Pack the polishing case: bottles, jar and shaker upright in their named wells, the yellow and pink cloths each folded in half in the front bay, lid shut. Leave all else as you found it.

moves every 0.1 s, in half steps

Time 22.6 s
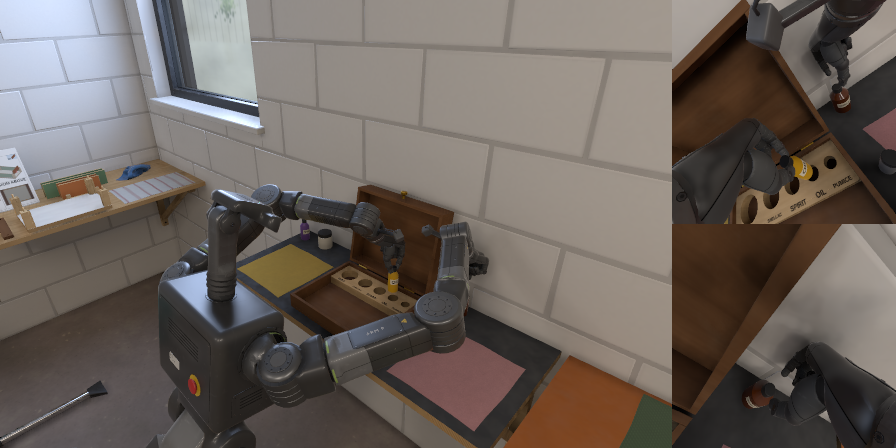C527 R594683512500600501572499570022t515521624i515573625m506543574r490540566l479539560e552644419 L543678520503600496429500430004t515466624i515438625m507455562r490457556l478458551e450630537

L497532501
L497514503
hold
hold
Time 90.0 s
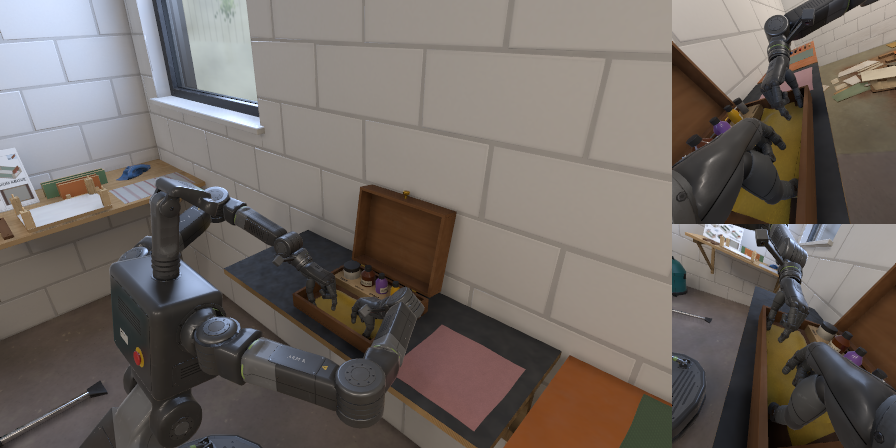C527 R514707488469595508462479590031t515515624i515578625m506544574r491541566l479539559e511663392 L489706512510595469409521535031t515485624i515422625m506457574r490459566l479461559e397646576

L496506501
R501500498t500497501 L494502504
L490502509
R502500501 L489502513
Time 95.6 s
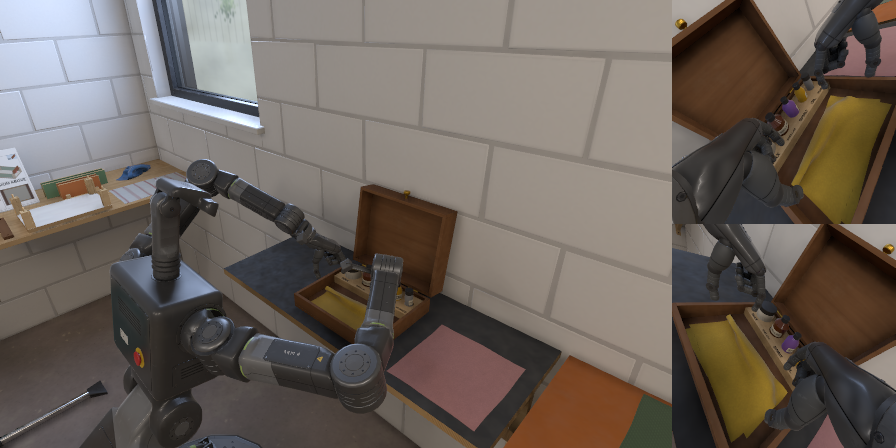C527 R528688495489599507524496597044t515506625i515587625m506544574r491541566l479539559e510654392 L495687532505600492404503474044t515494624i515413625m506457574r490459566l479461559e398616560

R515484512493536491500 L513482524510464508500e529494472
R515482512491536490500 L513482522510464508500e530500475
R515484512490536492500 L510484519508470507500e528506481
R514482514493534491500 L507490515506480507500
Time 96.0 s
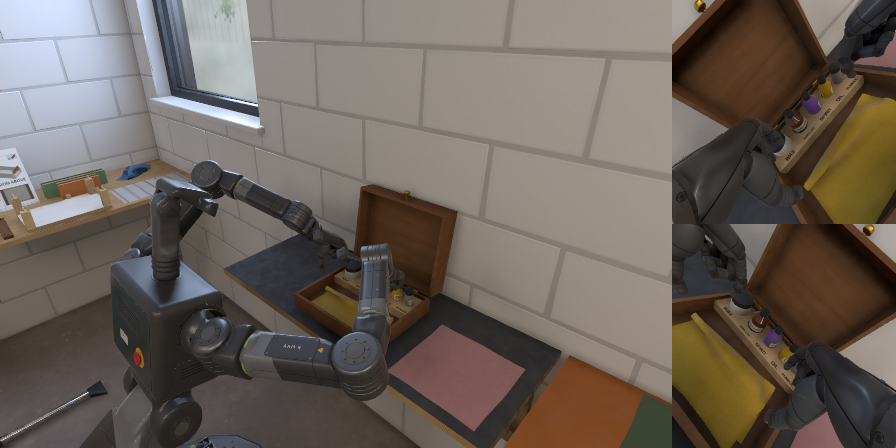C527 R531685497496600503547499588044t515506625i515587625m506544574r491541566l479539560e511650396 L498684536501600499412500453044t515494624i515413625m506457574r490459566l479461559e403616556

R511484510495530492500 L504492508503488503500
R506488507496522494500e503480522
R503492503497512497500
hold
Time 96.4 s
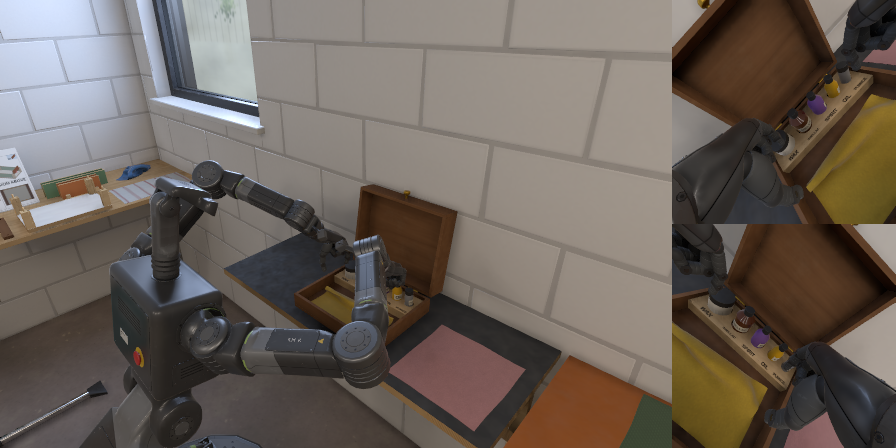C527 R533683498500600501558499581044t515506625i515587625m506544574r491541566l479539560e512646400 L498683537500600500414500449044t515494624i515413625m506457574r490459566l479461559e405615554

R497498501498502499500
hold
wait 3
R496498499
hold
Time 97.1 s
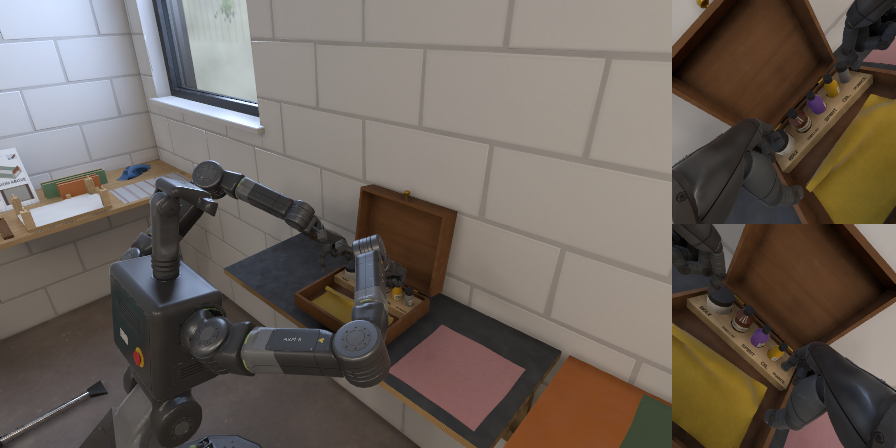C527 R533683498500600500559500581044t515506625i515587625m506544574r491541566l479539560e512646400 L498683537500600500414500450044t515494624i515413625m506457574r490459566l479461559e405615554

hold
hold
R484498490 L484498490
R468498476 L470498478
R446496455 L449498458500502500500
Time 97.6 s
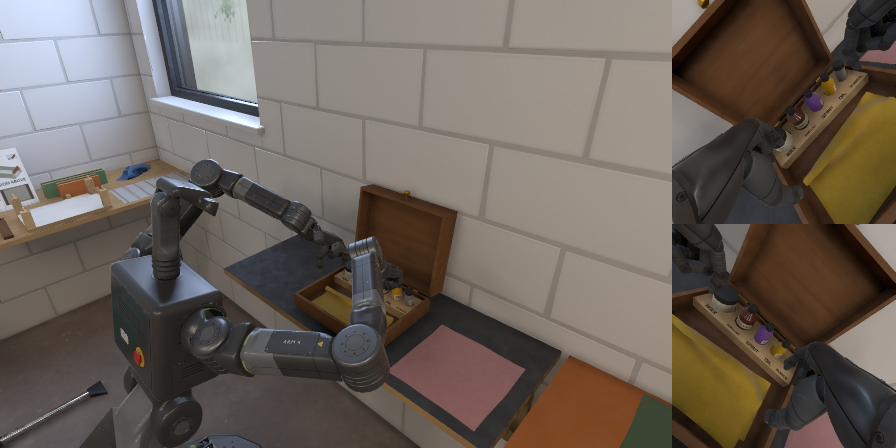C527 R530684495500600500559500581044t515506625i515587625m506544574r491541566l479539560e511647398 L495683534500600500414500450044t515494624i515413625m506457574r490459566l479461559e403614554

R431494443500502500500 L435498444e474470490
R438496449 L439498450500502500500e476472489
R457498465500502500500 L457498467
R478498484 L480498486
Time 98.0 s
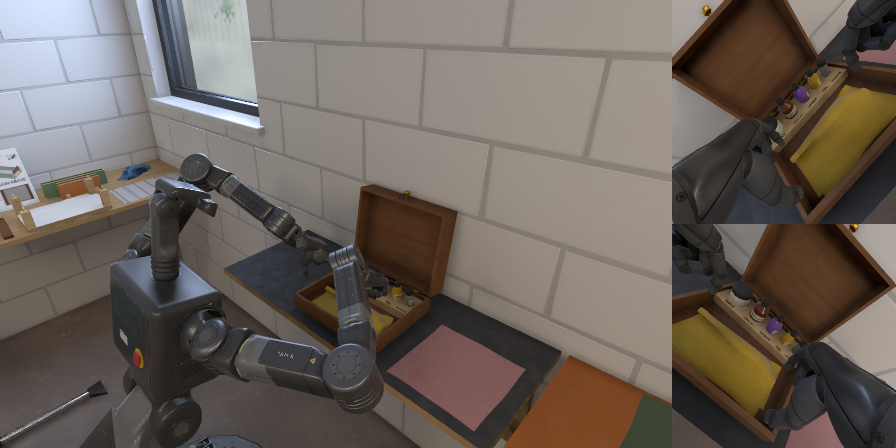C527 R519683486500600501560499580044t515506625i515587625m506544574r491541566l479539560e508650389 L485683525500600500413500451044t515494624i515413625m506457574r490459566l479461559e398609553

hold
hold
hold
hold
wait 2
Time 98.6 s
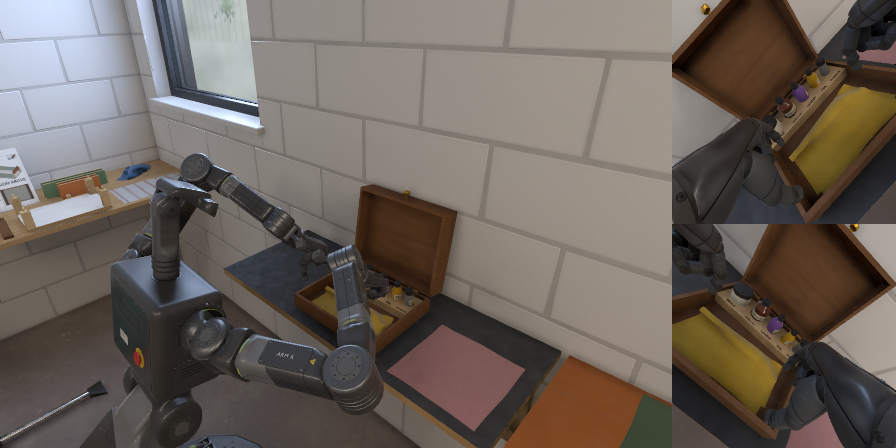C527 R519683486500600500560500580044t515506625i515587625m506544574r491541566l479539560e507650388 L484683525500600500413500451044t515494624i515413625m506457574r490459566l479461559e398609553

B500496500
B500488500
B501478500
B501469500
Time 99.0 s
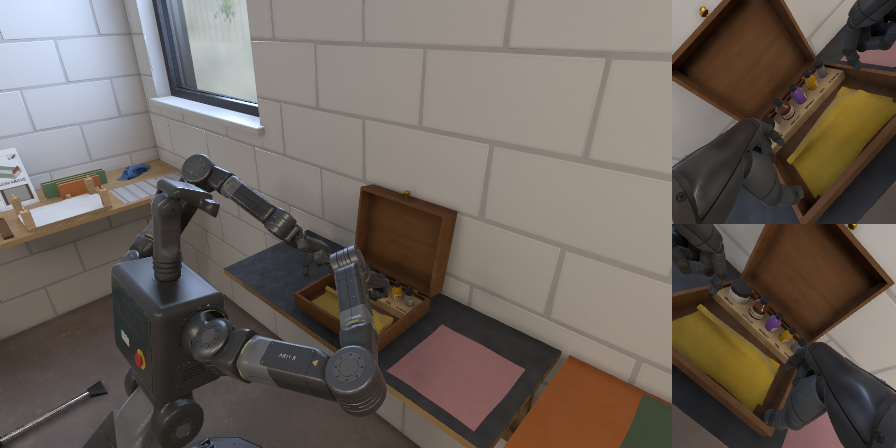C527 R521683483500600500560500580044t515506625i515587625m506544574r491541566l479539560e510650385 L487683523500600500413500451044t515494624i515413625m506457574r490459566l479461559e401609550

B502461500
B502454500
B502447500
B502442500
